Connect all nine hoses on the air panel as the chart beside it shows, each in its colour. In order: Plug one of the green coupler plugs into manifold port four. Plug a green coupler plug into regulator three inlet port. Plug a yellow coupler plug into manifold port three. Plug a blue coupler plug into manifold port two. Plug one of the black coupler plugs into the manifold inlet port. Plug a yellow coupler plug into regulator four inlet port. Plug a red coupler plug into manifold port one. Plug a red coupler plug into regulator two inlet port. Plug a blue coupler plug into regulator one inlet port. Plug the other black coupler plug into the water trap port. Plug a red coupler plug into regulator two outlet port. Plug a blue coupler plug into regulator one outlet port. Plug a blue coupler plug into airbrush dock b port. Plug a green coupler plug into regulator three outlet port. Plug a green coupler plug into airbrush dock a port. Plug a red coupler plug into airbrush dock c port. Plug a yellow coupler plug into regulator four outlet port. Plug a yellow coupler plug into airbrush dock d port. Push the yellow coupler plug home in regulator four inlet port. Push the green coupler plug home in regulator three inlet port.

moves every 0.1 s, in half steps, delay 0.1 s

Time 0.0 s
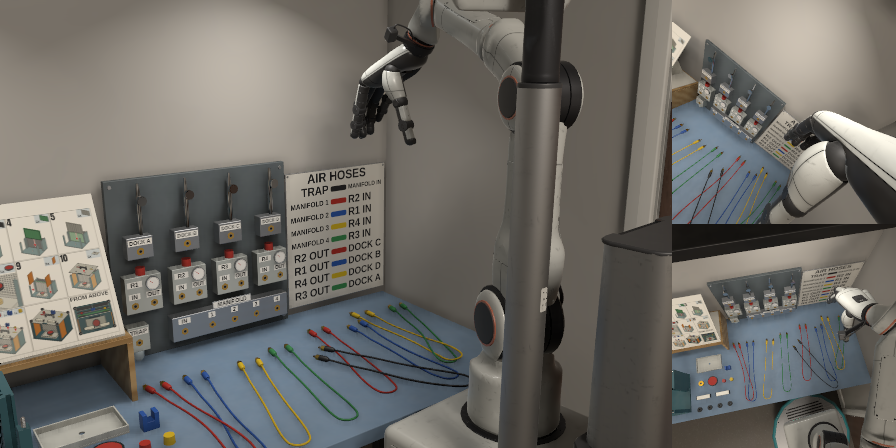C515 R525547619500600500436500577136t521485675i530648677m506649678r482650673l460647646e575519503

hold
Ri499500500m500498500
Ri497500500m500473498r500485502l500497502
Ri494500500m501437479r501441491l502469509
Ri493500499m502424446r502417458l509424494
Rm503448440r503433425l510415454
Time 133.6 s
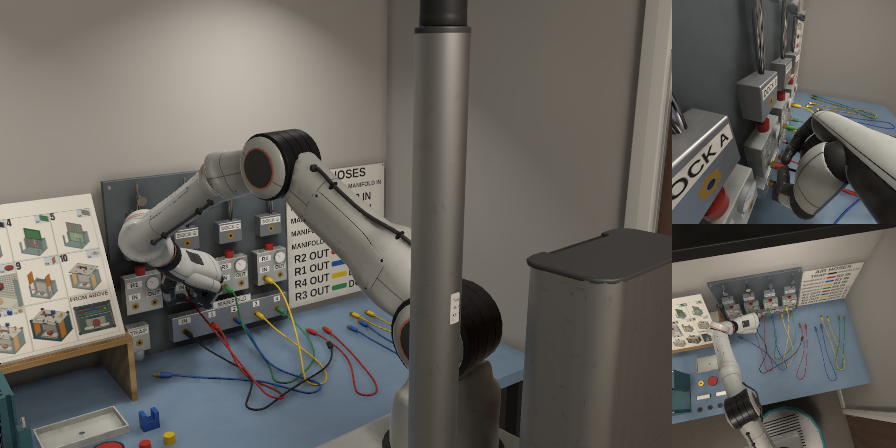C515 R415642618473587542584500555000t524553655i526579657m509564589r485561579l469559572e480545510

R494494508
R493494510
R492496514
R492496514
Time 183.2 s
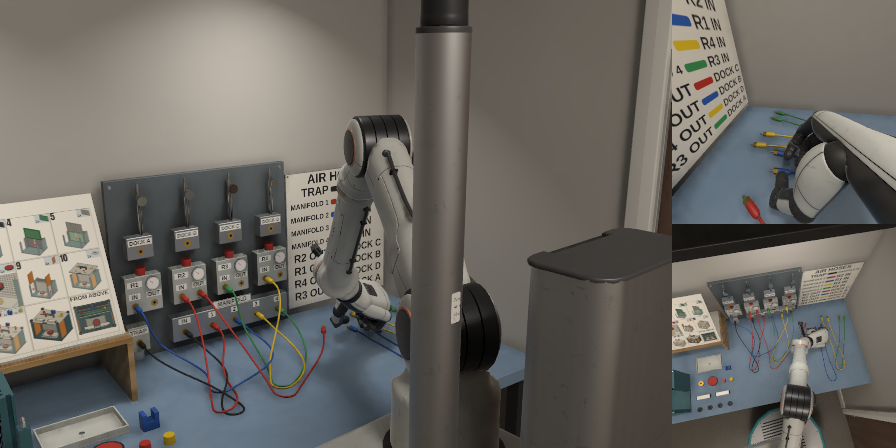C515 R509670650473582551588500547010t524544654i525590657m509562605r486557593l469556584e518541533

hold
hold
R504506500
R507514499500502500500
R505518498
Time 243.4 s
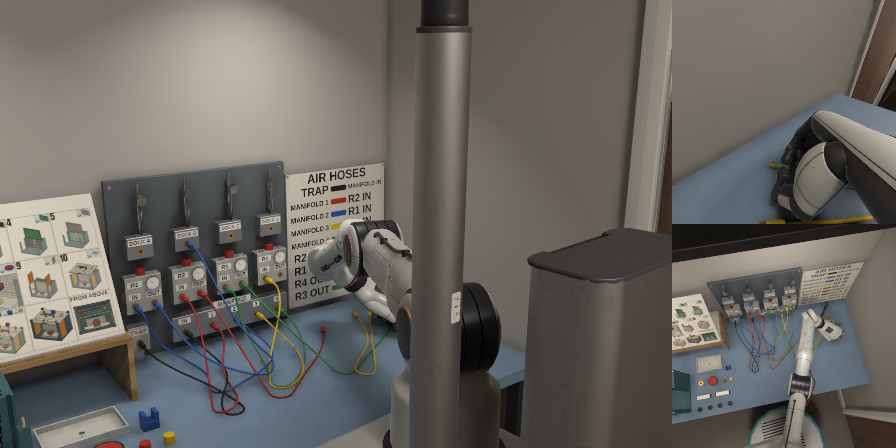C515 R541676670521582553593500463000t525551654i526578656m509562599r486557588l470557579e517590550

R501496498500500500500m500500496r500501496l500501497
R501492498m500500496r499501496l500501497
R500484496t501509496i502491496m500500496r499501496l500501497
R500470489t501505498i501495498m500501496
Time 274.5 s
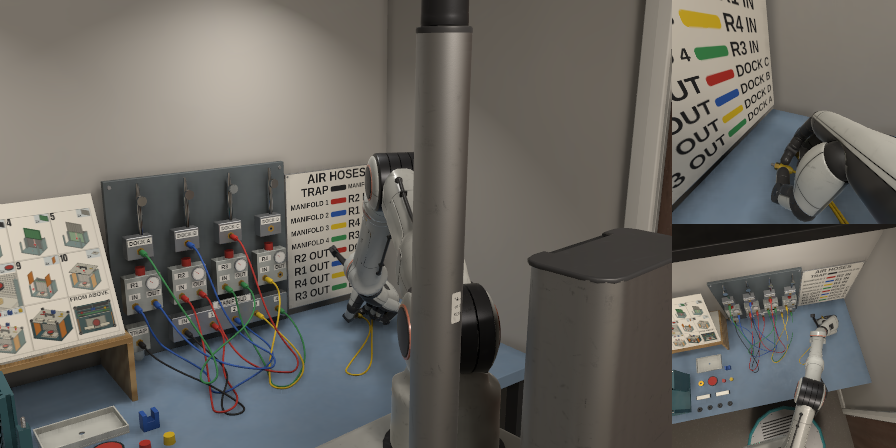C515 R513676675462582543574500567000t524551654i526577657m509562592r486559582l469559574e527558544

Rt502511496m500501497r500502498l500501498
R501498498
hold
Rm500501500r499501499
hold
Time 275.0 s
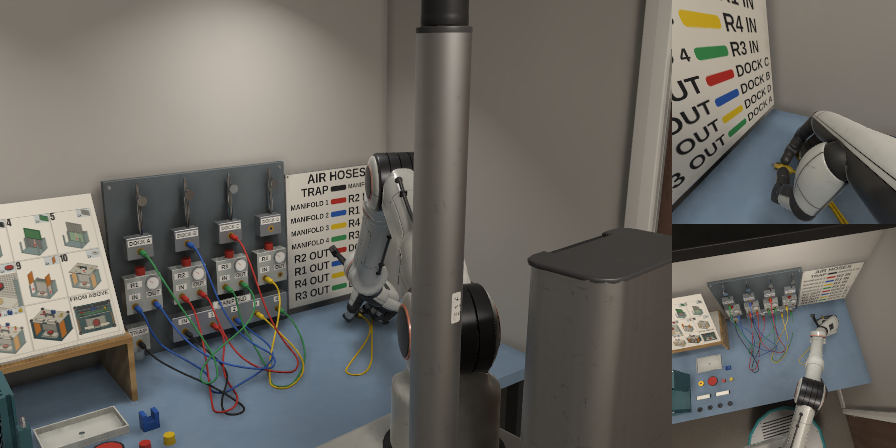C515 R513676675462582543574500567000t525551654i526578657m509564589r486561580l469560572e527558544

Rt502510496
Rt501505498i501495497
Rt500499500i500500501r501500500
Ri500501500m500499500l499500500
Rt500498500i500502500
R499498497t500498500i500503499
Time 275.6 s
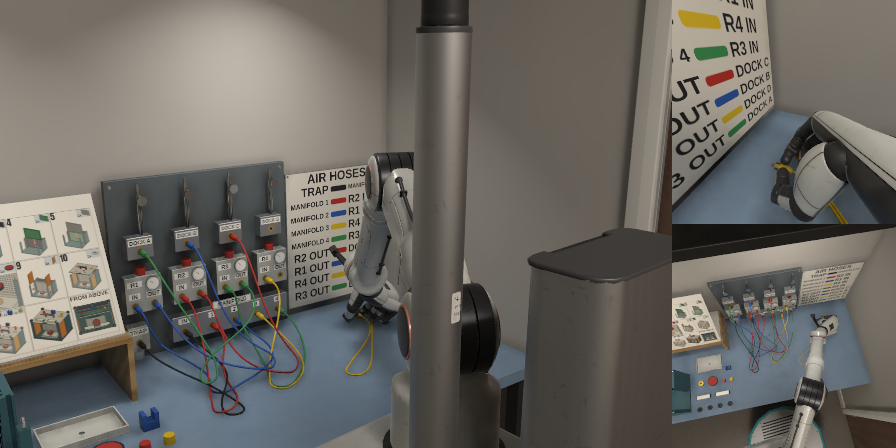C515 R513676675462582543574500567000t525549654i526578657m509563589r486561580l468560572e527558544

Rt500497500i500504500l501500500
Rt500497500i499503500
Rt500498500
Rt500501500
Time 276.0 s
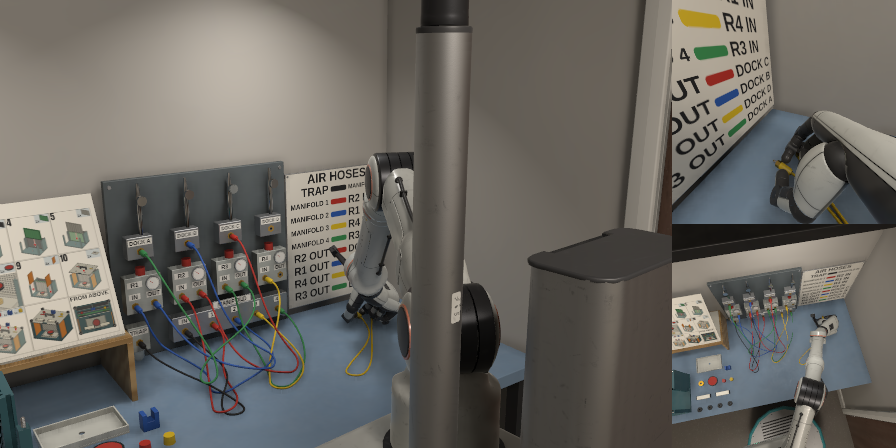C515 R513676675462582543574500567005t525546654i526583657m509563589r487561580l468560572e527558544

Rt500502500
hold
hold
R502500495t500501500
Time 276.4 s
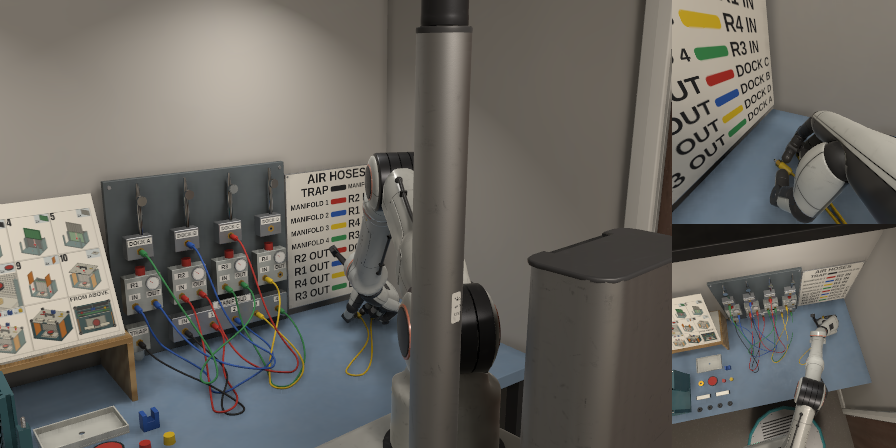C515 R513676675462582543574500567004t525548654i525583657m509563589r487561580l468560572e527558544

R506502492
R506502492i500499500
hold
R500502496
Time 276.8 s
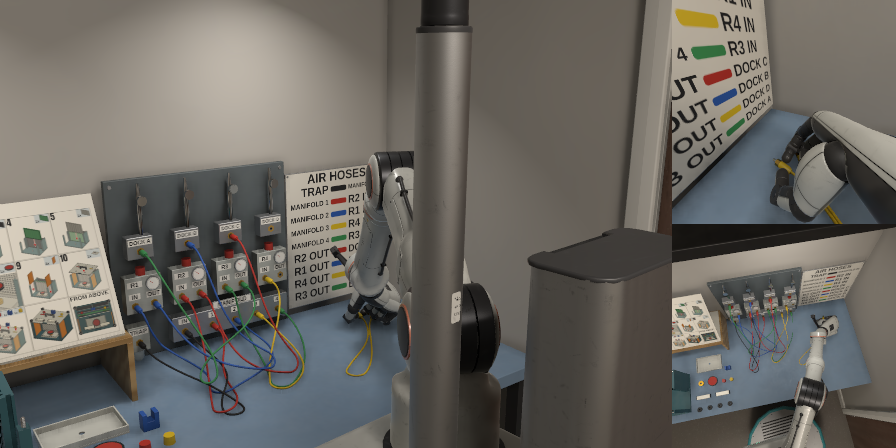C515 R514676674462582543574499567003t525548654i526582656m509563589r487561580l468560572e527557544

Rt499500500
Rt499500501m500500503r499499503l501499503
Rt500504499i501496498m500499515r499497513l502496511
Rt500508497i501492496m500499510r499498508l502497508
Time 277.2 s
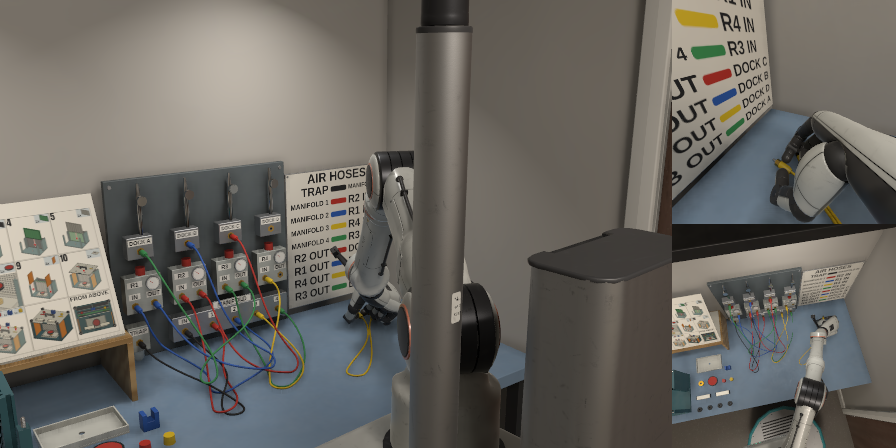C515 R514676674462582543574499567003t525548654i526582657m509563590r486560580l469559573e527557544

Rt500511495i502489494m500501501r499500500l501500501
Rt501509496i502491496m500500496r500501496l501501497
R499502497t501509497i502491496m500500496r500501496l501501497
Rm500500496r500501496l500501497
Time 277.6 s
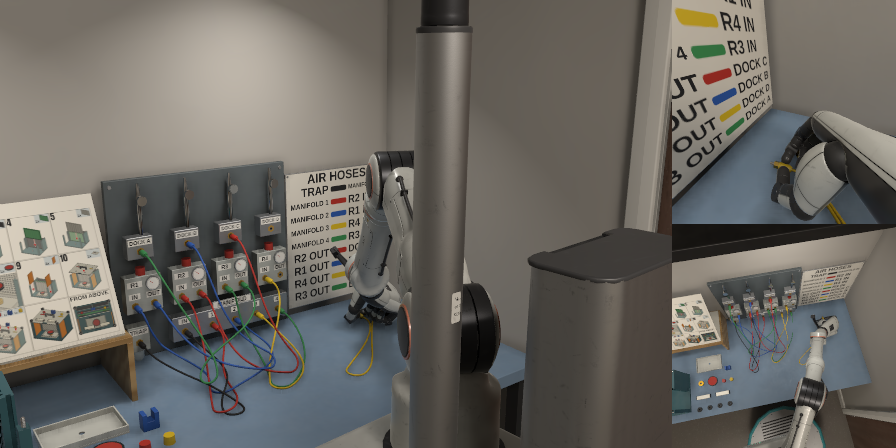C515 R514676674462582543574499567000t525552653i526579655m509562597r485559586l470557578e527557544

Rt501510497i501490496m500500496l500501497
Rt501510496m500501496r500501496l500501497
hold
R501498498m500502498r500501497l500501498
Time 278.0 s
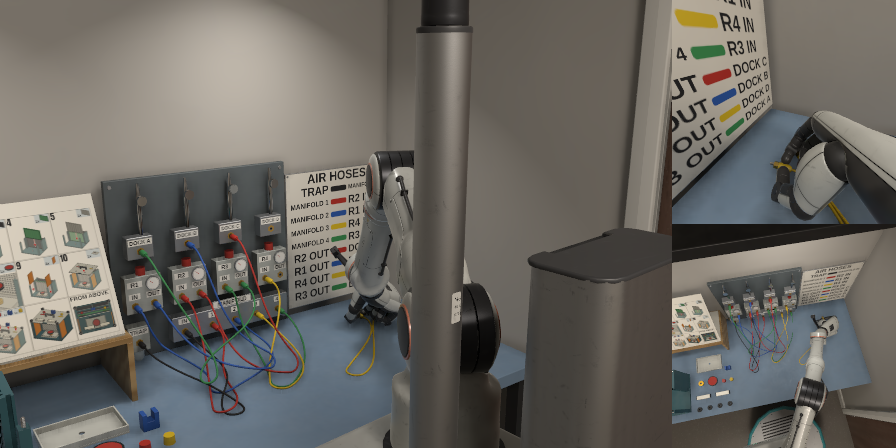C515 R514676674462582543574499567000t525552653i526579656m509562591r486560581l469559574e527557544

R499494497
R498490499
R498480499t501506497i501494496m500500499r500501499
R499466497t501503499i501497498
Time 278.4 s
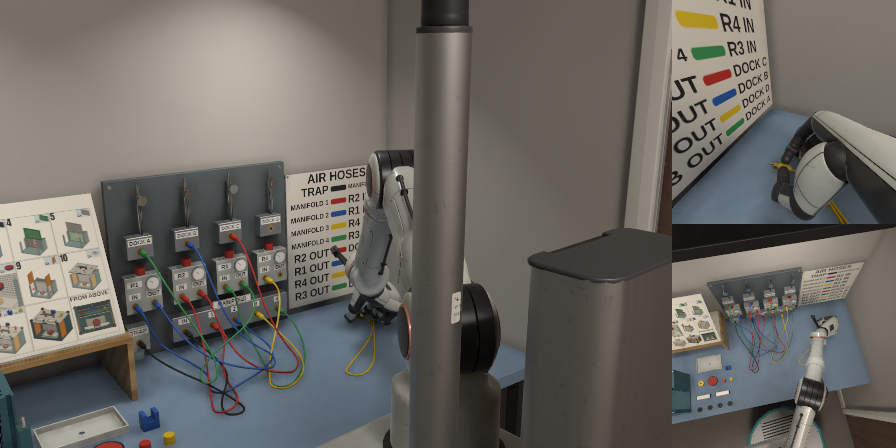C515 R514675674462582542574500567000t525552654i526579656m509564590r486560579l469560572e527556544

R494452493
R490446489t501504498i501496498
R476442480499500502500
R461444469497502503500t501506498i501495498
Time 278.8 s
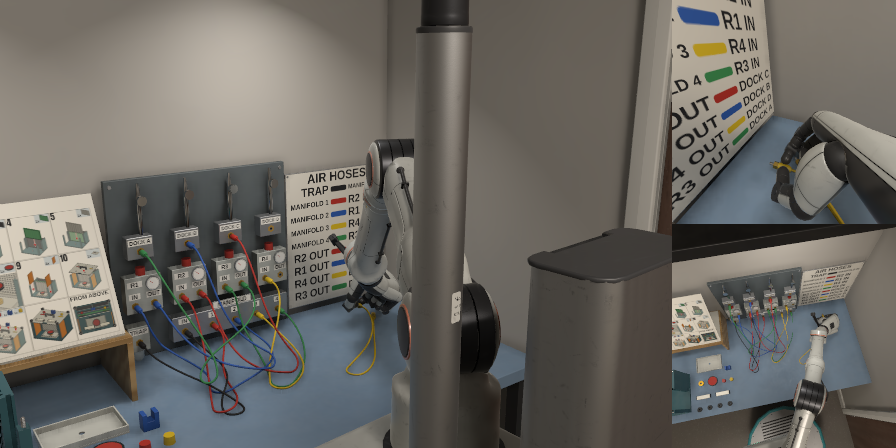C515 R512665673461582543574500567000t525552654i526579656m509564589r486561579l469560572e526548539

R457452465494504504500t501507497i501494497
R459464469490504507500t501508496i501493496
R463472470487504509500t501509496i501491496
R463474470487504509500t502510495i502490495
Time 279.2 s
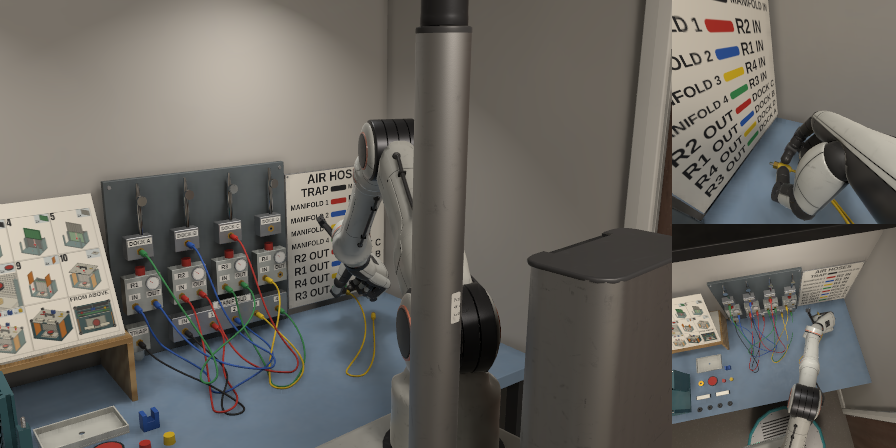C515 R503655666459582540576506564000t525552654i526579656m509564589r486561579l469560572e523541534

R459470464484506510500
R450466455483508514500t502512495i502489494
R443462450483506514500
R441464447487504509500
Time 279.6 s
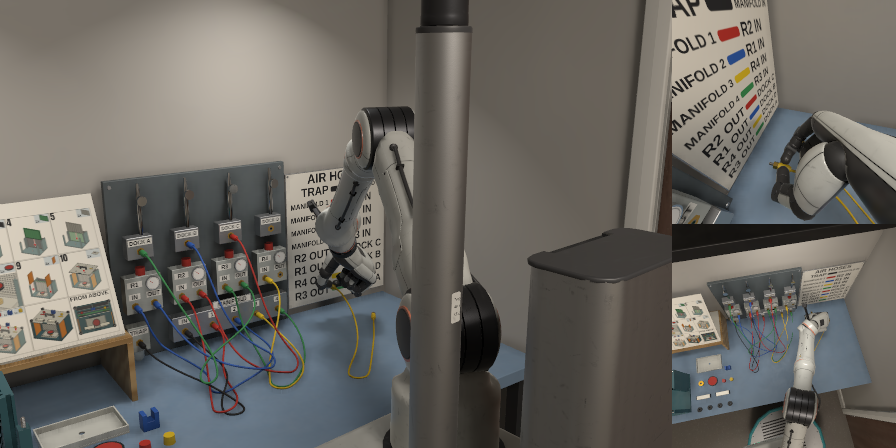C515 R493649658453582534579521558000t525552654i526579656m509564589r486561579l469560572e520535528

R440468449491502505500
R440478462
R443486476
R451494491
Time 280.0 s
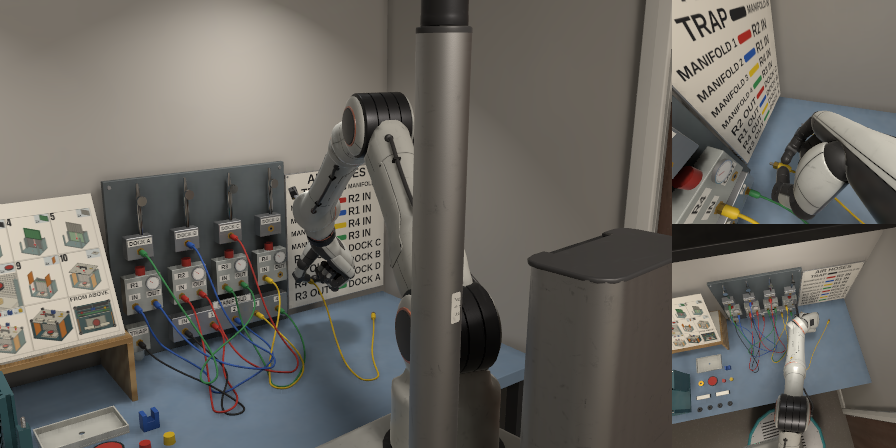C515 R481643650451581532579526555000t525552654i526579657m509564589r486561579l469560572e517531524

R461496500
R474498508
R484498510
hold
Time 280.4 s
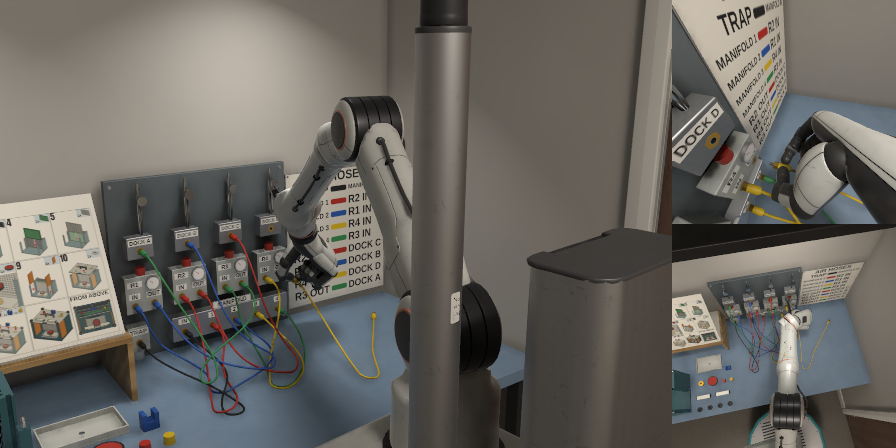C515 R472643651452582531579526555000t525552654i526579657m509564589r486561579l469560572e513534525

Rt502508496i501492496
Rt502505498i501495498
hold
hold
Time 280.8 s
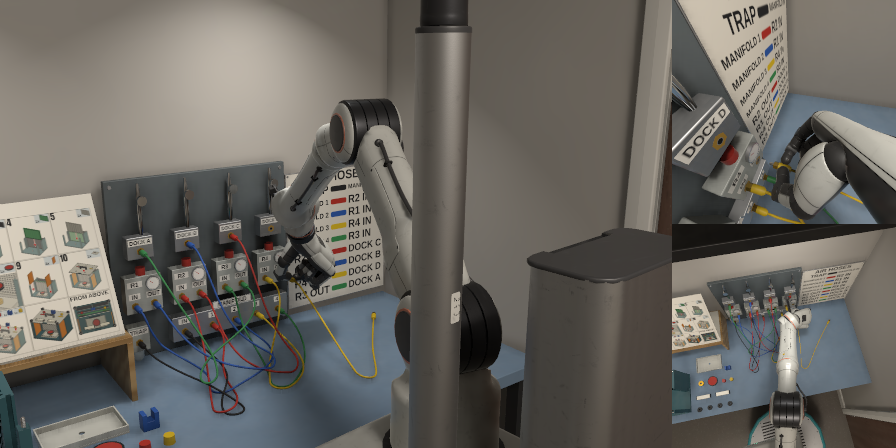C515 R471642651451582531579526556000t525552654i526579657m509564589r486561579l469560572e513534525

hold
hold
R495498506500498500500
R490500513498498499500
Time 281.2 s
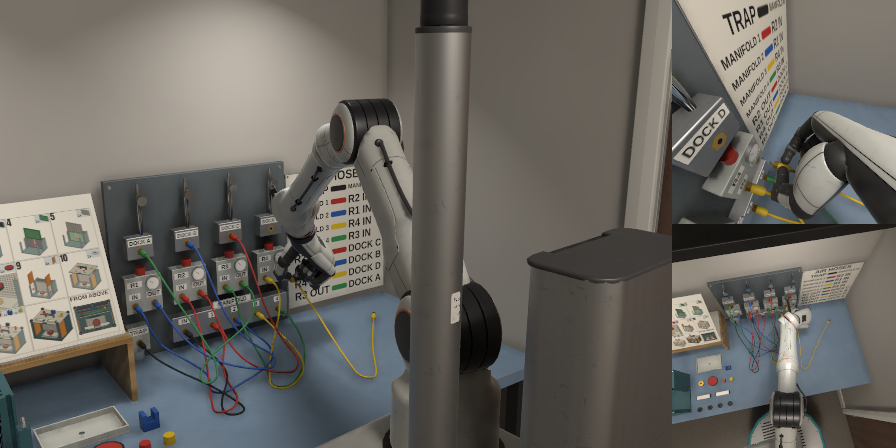C515 R471642651451582531579526556000t525552654i526579657m509564589r486561579l469560572e513534525

R488500512496498498500
R489498510498498499500t501506497
R491496509499498497500
R495498506499498497500
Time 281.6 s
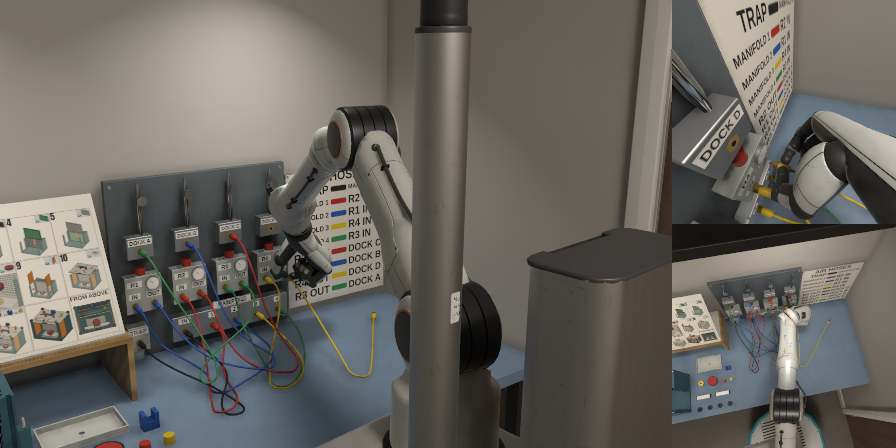C515 R469643654452583528578526557000t525552654i526579657m509564589r486561579l469560572e511538528

R497496507
R498498505
R497498503
R497498503
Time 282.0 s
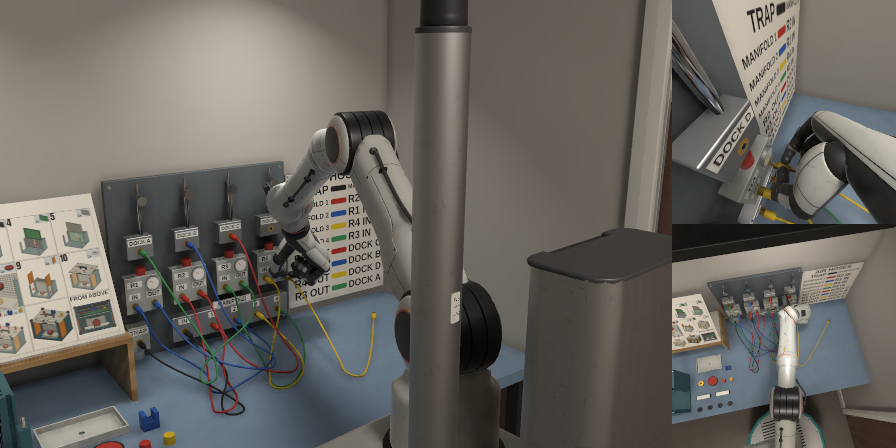C515 R468643656452584527578526557000t525552654i526579657m509564589r486561579l469560572e511539529

Ri501494497
Rt501508497i501493497
Rt502509496i502492496
Rt502510495i502491495
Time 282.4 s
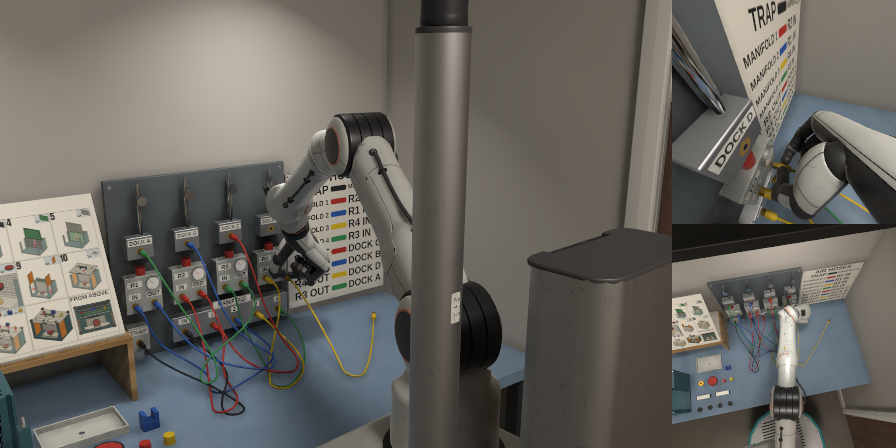C515 R468643656452584527578526557000t525552654i526579657m509564589r486561579l469560572e511539529

R498494499t502513494i502488494r499500500
R496492498t503518491i503482490m500500501
R496492498t504519490i504482489
R496492498t504520490i504481489
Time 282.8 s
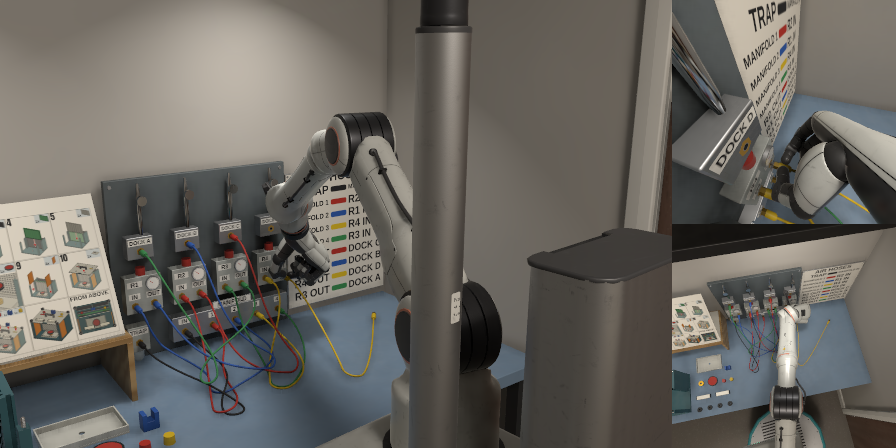C515 R467643656452584527578526557000t525553655i526579657m509564589r485561579l469560572e511539529

R494492499m500500499
hold
R495492502
R491494505
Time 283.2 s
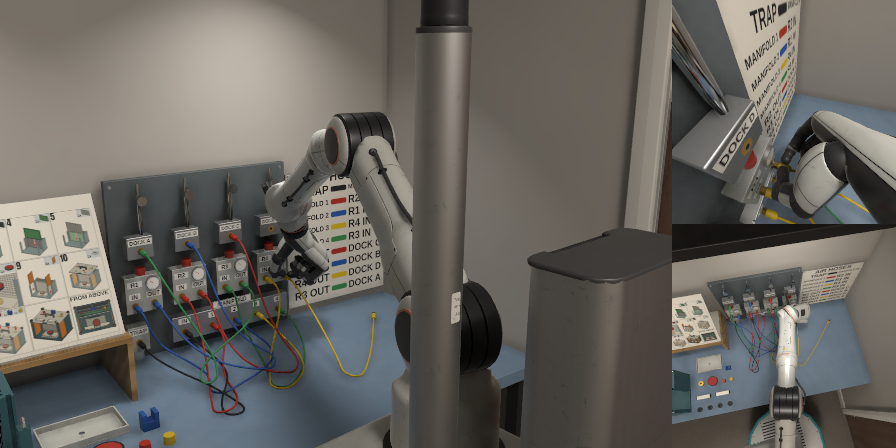C515 R467642656452584527578526557000t525553655i526580658m509564589r485561579l469560572e510539529

R490494507
R490492508
R487492509
R487492509
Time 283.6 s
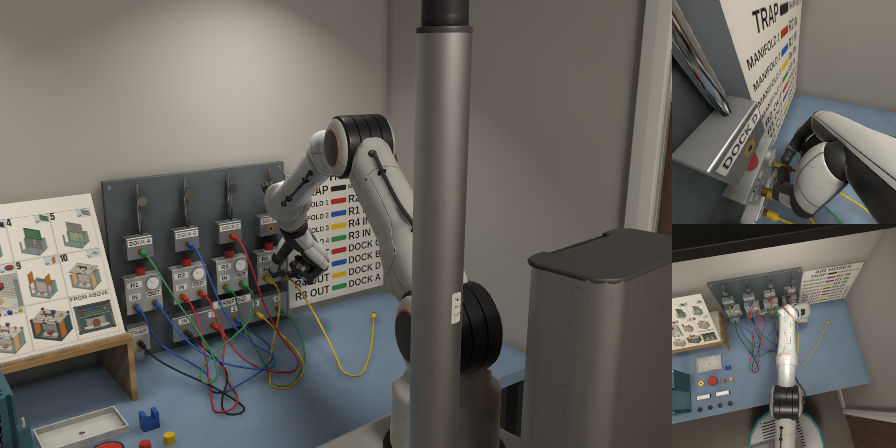C515 R467643657453584527578526557000t524553655i526580658m509564589r485561579l469560572e510541530

R487492509
R488494508
hold
hold
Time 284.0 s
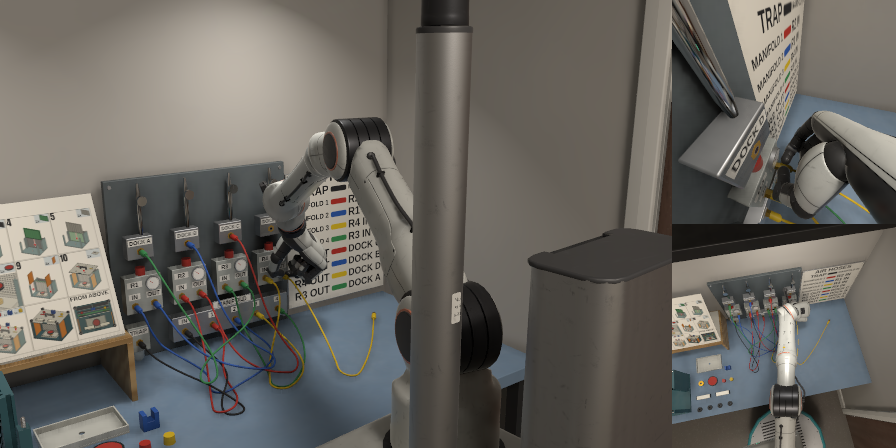C515 R466643658453584527578526557000t524553655i526580658m509564589r485561579l469560572e509542530

R493492501
R496492500
R496494498
R497494497
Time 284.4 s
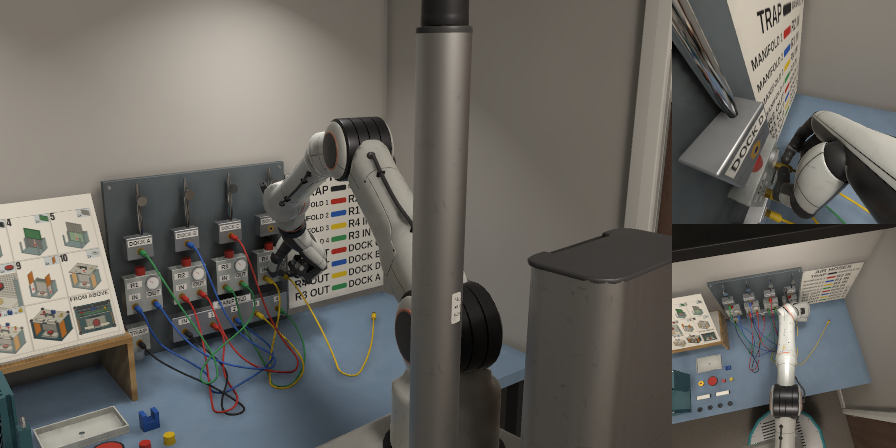C515 R466643658452584527578526557000t524553655i526580658m509564589r485561579l469560572e510541530

R499494493
R501494494
R501494494
hold
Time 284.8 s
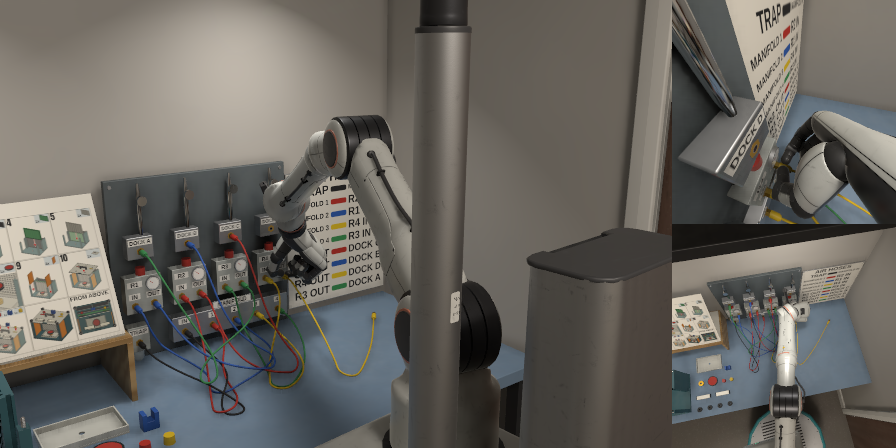C515 R466642658452583527578526557000t525553655i526580658m509564589r485561579l469560572e510541530

hold
R501496498
hold
hold
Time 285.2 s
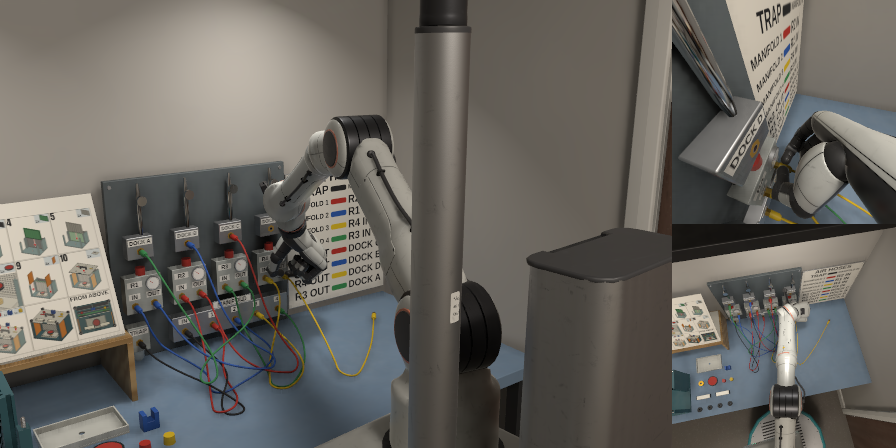C515 R466642658452584527578526557000t525553655i526580658m509564589r485561579l469560572e510541530

hold
R501498498
hold
hold
hold
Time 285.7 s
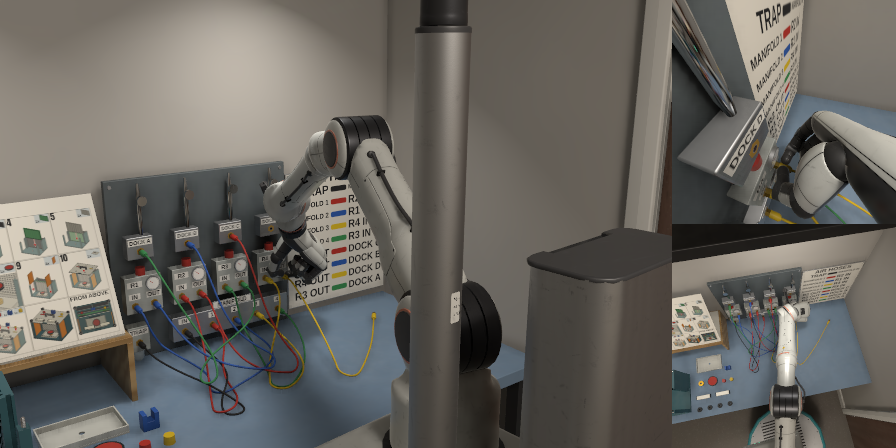C515 R466642658452583527578526557000t525553655i526580658m509564589r485561579l469560572e510541530

Rt503514492i503486492
Rt501504498i501496498
Rt500499500i500501500r501500500l499500500
Rt500498500
Rt500498500i499502500
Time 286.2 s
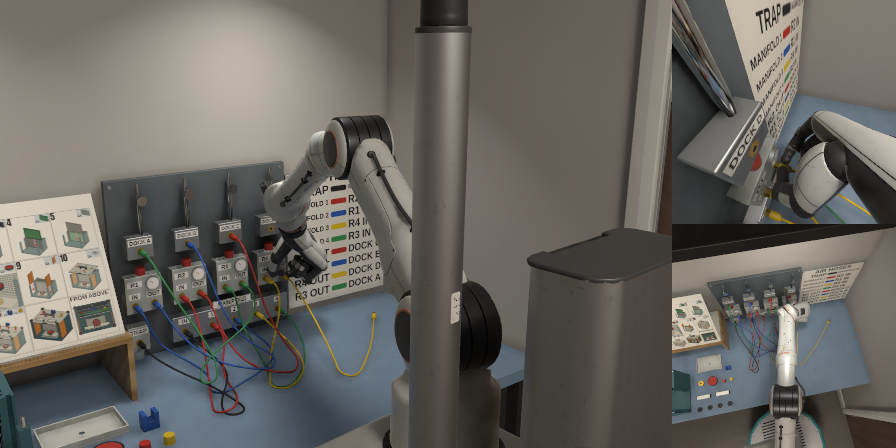C515 R466642658452583527578526557000t525553655i526580658m509564589r486561579l468560572e510541530

Rt500497500i499503500
Rt500494500i499507499m500499503r499499502l501500502
Rt500493500i499508499m500499508r499499505l503496504
Ri500505499m500499508r500498505l501498504
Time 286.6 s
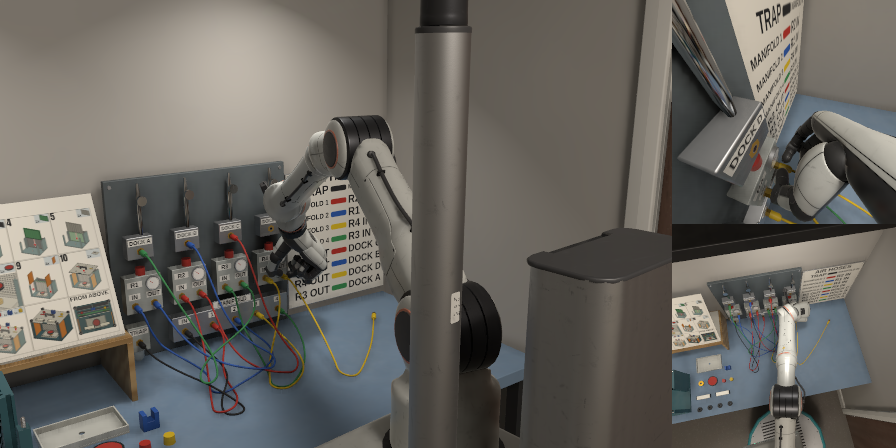C515 R466642658452583527578526557007t525546655i525588657m509563592r486560582l469558574e510541530

Rm500500509r500498509l501498507
Rm499500508l501499506
Rm499499507r500501505l501500504
R502496495m500500503r500500503l501500502
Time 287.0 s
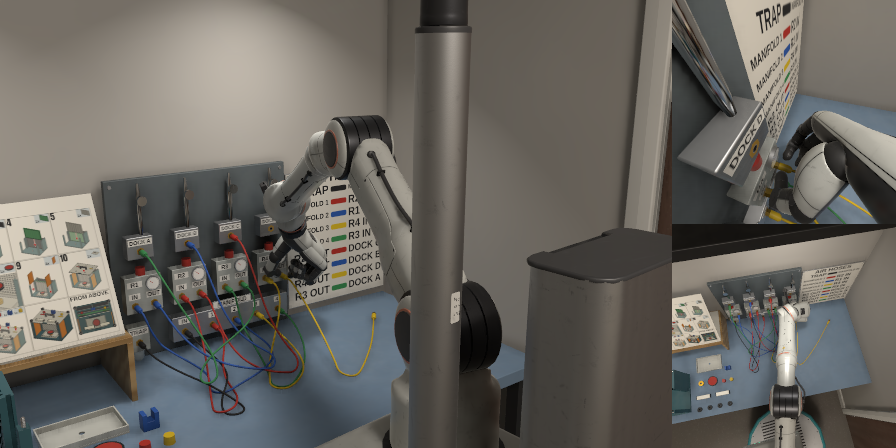C515 R466642658452583527578526557011t525544655i525589657m509562602r486558590l470556581e510541530

R510490487m500500502l500500503
R521484479r500499502
R535478476
R548478482
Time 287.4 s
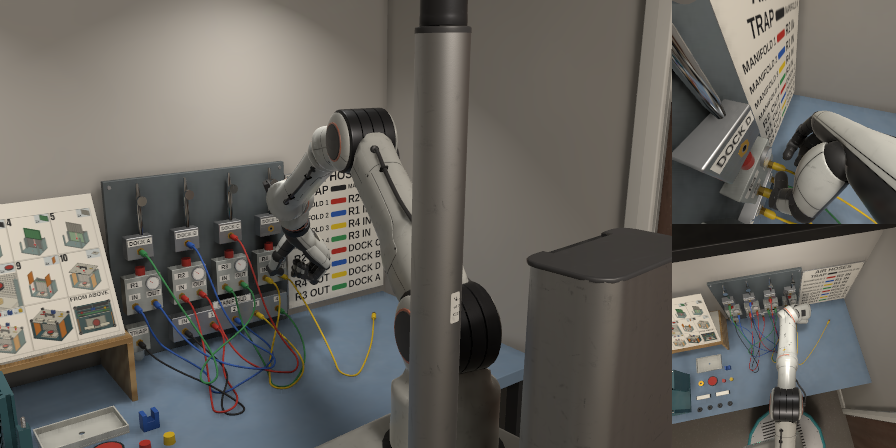C515 R470640654452583528578526557011t525544655i525590657m509562605r486557593l469556584e512536526

R564484505500504500500
R575496527501510498500
R587516537505522494500
R593534537510534492500
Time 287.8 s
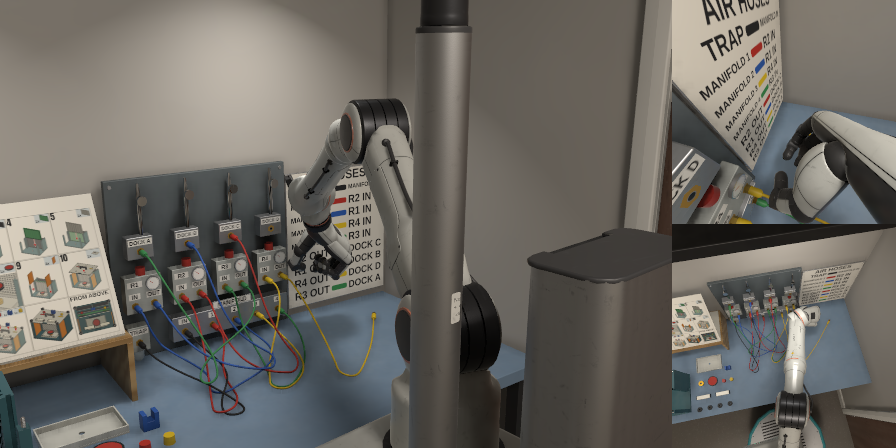C515 R487639659457584533583523550011t525544655i525590657m509562605r486557593l469556584e517535527

R594546536512544488500
R590552534513550486500
R585558530512550483500
R580562527510548483500
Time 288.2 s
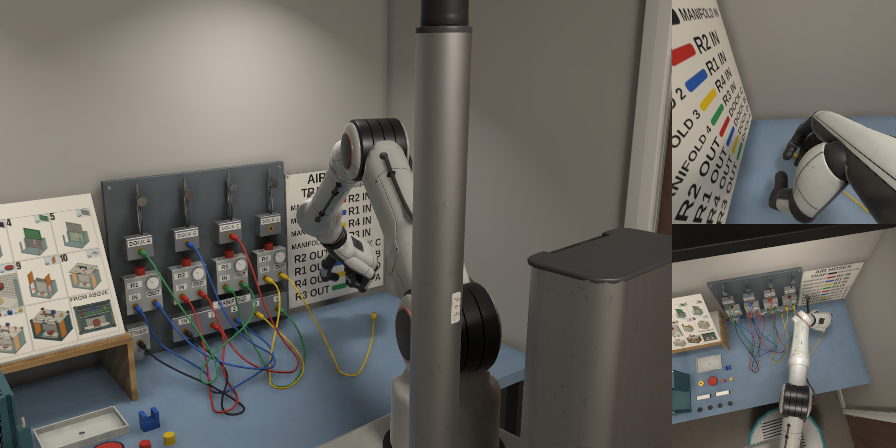C515 R509651667480584551597511520011t525544655i525590657m509562605r486557593l469556585e516546536

R567562521508540486500
R553564515508532488500
R534558507507524490500
R517550501503516493500
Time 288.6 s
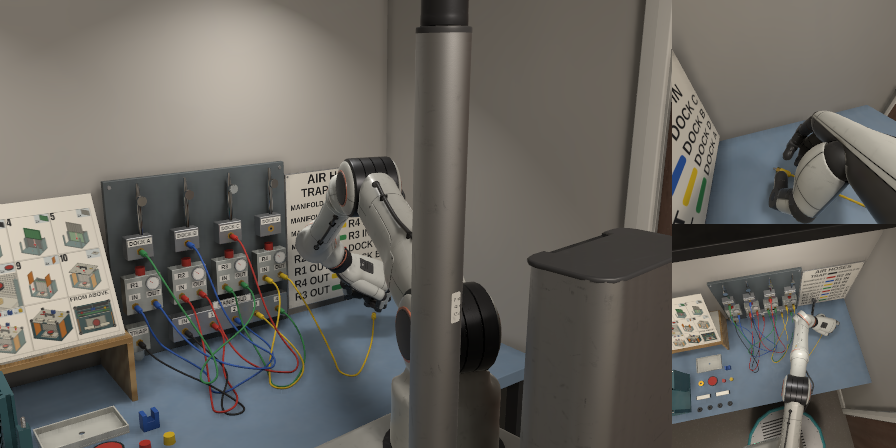C515 R522665671500582557600503497011t525544655i525590657m509562605r486557593l469556585e514564544

R506536501
R503526499501504498500
R501512498
hold
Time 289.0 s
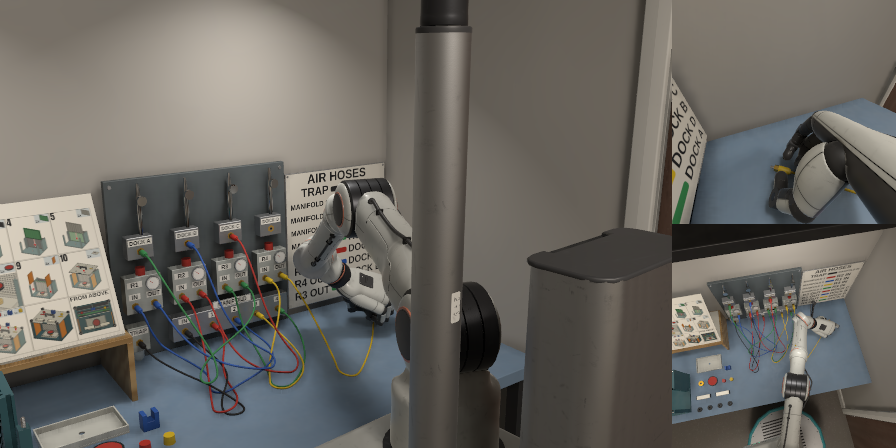C515 R523671671504582557600501493011t525544655i525590657m509562605r486557593l469556585e513570546

R499496497
hold
hold
R502498496
R506502496501498498500
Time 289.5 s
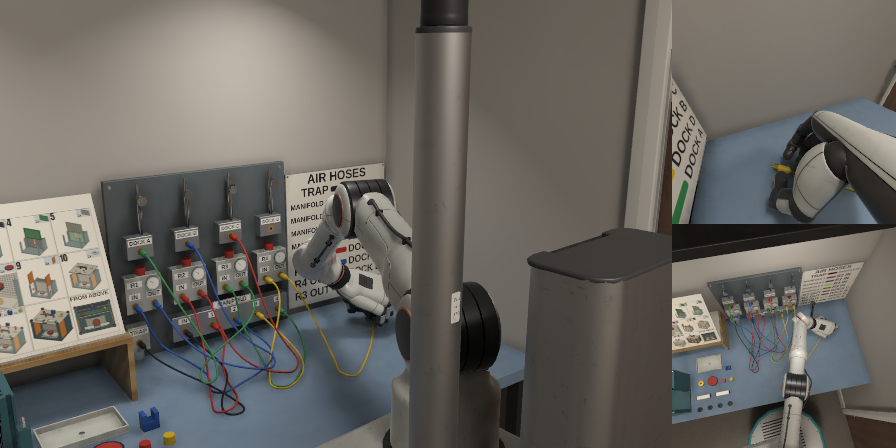C515 R523671671504582557600501493011t525544655i525590657m509562605r486557593l469556585e513570546

R511508496
R509514495501498498500
R503516497
R499518497
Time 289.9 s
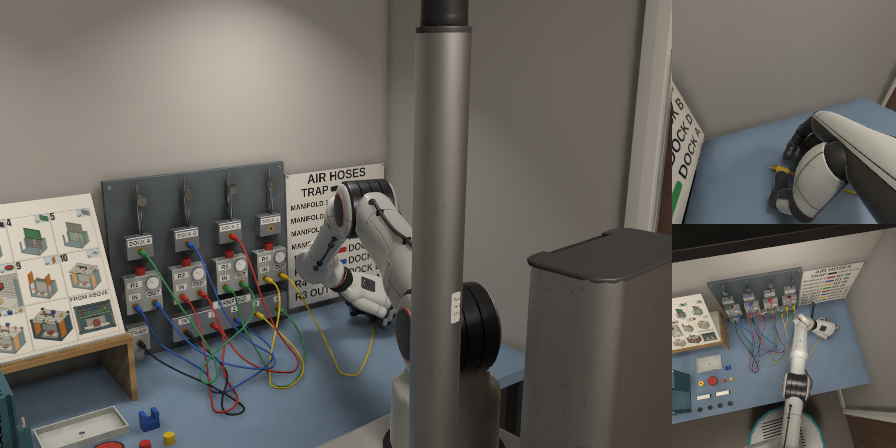C515 R524674670504582557600499494011t525544655i525590657m509562605r486557593l469556585e513571546

R499516497
R501508498
Rt499500500
Ri499499500r500500501l501499500
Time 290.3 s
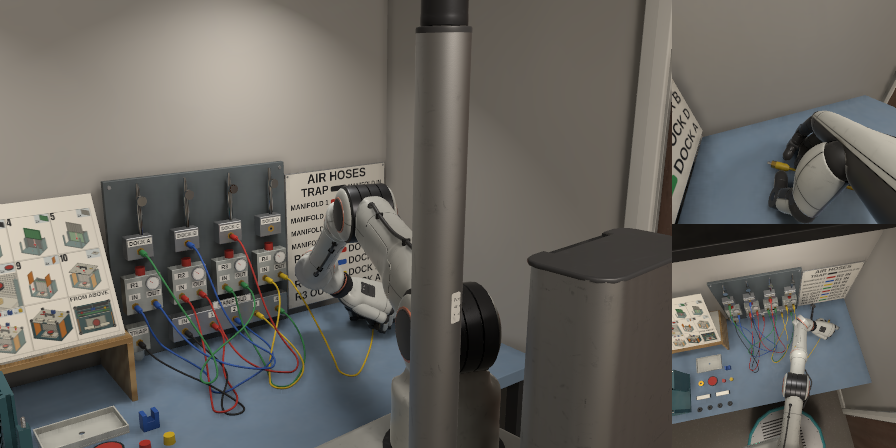C515 R524676670504582557600499494010t525544655i525589656m509562605r486557594l470556585e513573546

hold
Rt499502500i500497500
Rt499505500i500495500
hold
R502502496i500495500
Rt499502500i500495500
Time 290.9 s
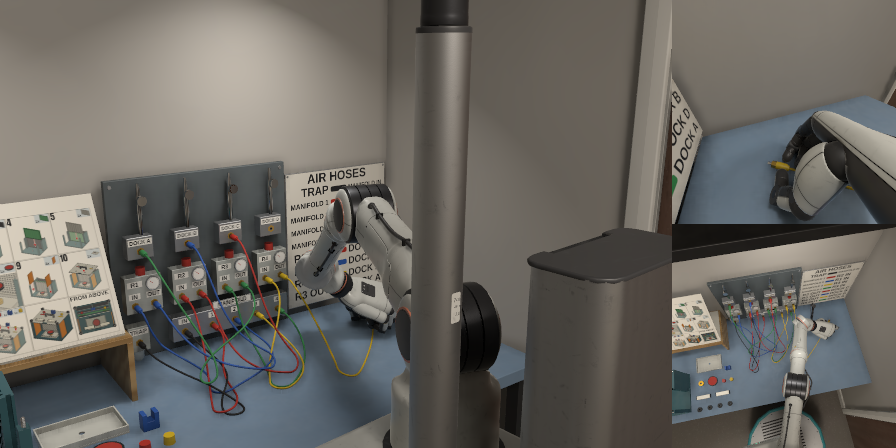C515 R524676670504582557600499494004t525548655i525585657m509562605r486557594l470555585e513573546

Rt499502500i500495500
Rt500503500i501495500
Rt500504500i501495500
Rt499500500i500499500
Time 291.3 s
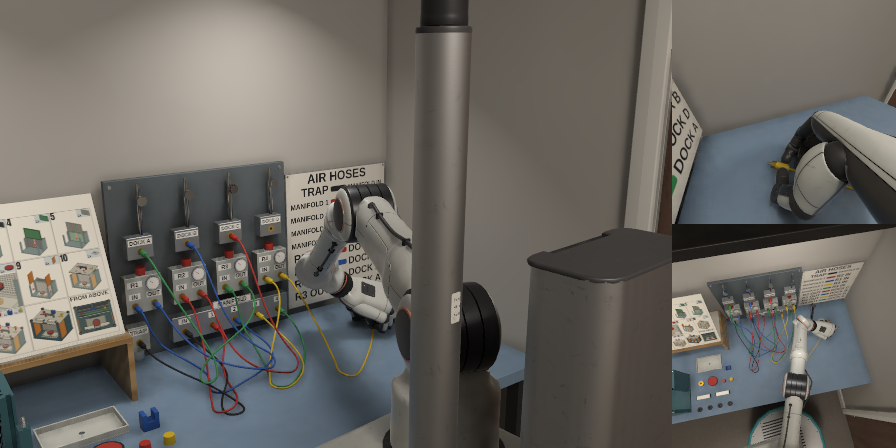C515 R524676670504582557600499494000t525550655i526580657m509562605r486557594l470555585e513572546

Rt499503498i500496497m500500499r500500498l500501499
Rt500507496i501492495m500500496r500500496l500501497
Rt501511495i502489494m500500495r500500496l501501496
R499502497m500500495r500500496l501501496
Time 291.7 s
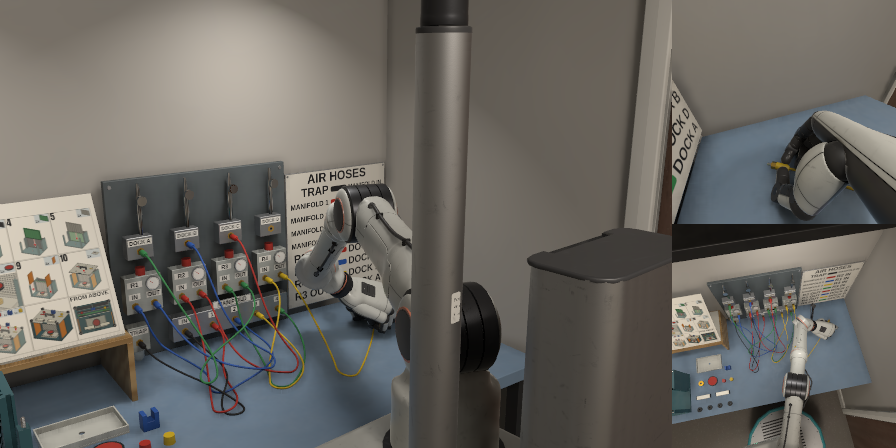C515 R524676670504582557600499494000t525551654i526578656m509562601r486557591l470556582e513573546

Rt501511495i502490495m500500495r500500496l501501496
Rm500500496r500500496l500501497
Rm500500496r500501496l500501497
Rm500500496r500501496l500501497
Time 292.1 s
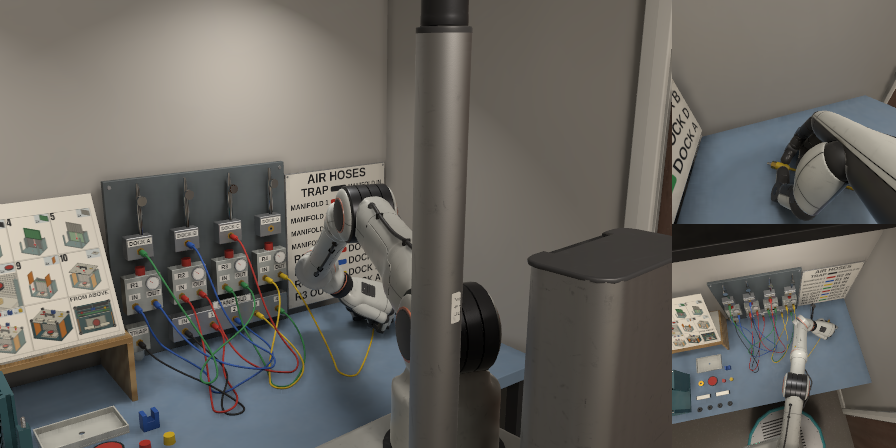C515 R524676670504582557600499494000t525552654i526578656m509562596r486558586l470557577e513573546

R501496498500500500500m500500496r500501496l500501497
R501492498m500500496r499501496l500501497
R501484498502500501500t501509496i502491496m500501497l500501497
R499472497t501506498i501495498m500501497r499502498l500501498
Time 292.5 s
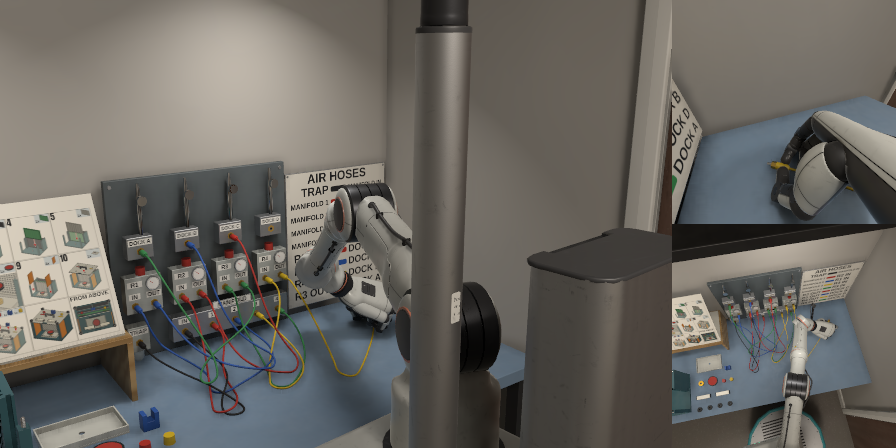C515 R524675670503582557600500494000t525551654i527578656m509562591r486559581l469559573e513571546

R500458496t500505498i500496498m500502498
R500448496r500502499
R496440494
R480434486i501495498
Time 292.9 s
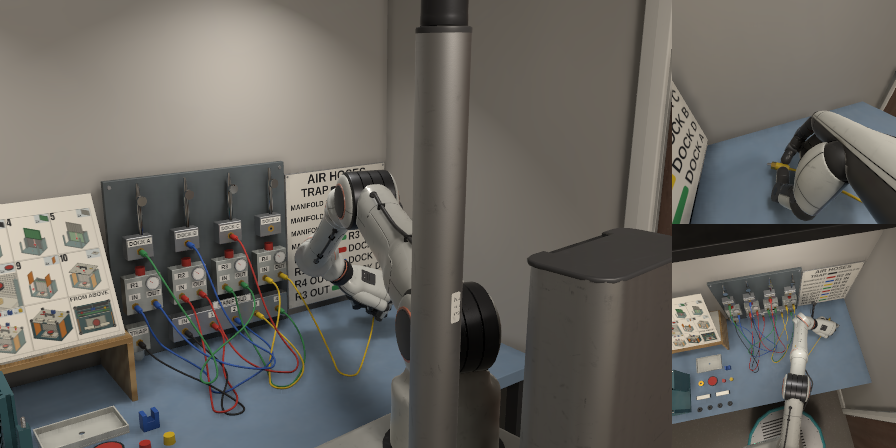C515 R524666670503582558600500494000t524551654i526579656m509564589r486560580l469560572e514566545

R463432475t501505498
R450428464500498500500t501506497i501494497
R439424459498492499500t501507497i501493496
R436424458496482498500t501509497i501492496
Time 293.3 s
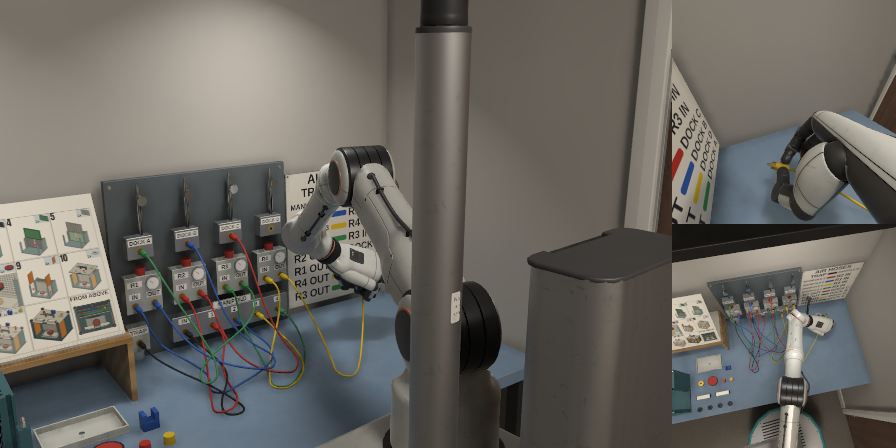C515 R515651665502581558600500496000t525551654i526579657m509564589r486561580l469560572e511554539

R429424457496468498500t502510496i502491495
R429428459496460500500t502511495i502490495
R423426461496454500500
R424430464496454500500t502512495i502488495
